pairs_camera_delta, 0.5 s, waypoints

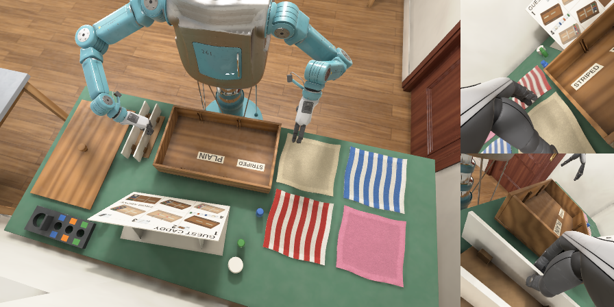R -373 -105 1142, 4 37 93, 97 22 -13, 0, tips 14 38 124, 17 53 125, 4 54 125. L 260 -104 983, 4 37 93, 21 -91 35, 96, tips 15 12 123, 21 -106 124, 4 -106 125. Base. Camera 1063, -4 -37 -93

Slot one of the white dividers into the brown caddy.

R: position x=-1 y=-9 z=-23 rotation rx=-0.1 ry=-0.1 rz=+0.3 grip=-1 thumb thumb_x=+5 thumb_y=+27 thumb_z=-13 index index_x=+3 index_y=-17 index_z=-8 middle middle_x=+1 middle_y=-9 middle_z=-5 | L: position x=-1 y=+0 z=+0 rotation rx=-0.3 ry=+0.2 rz=+0.0 | base forward=+0 left=+0 turn_left=+0.0
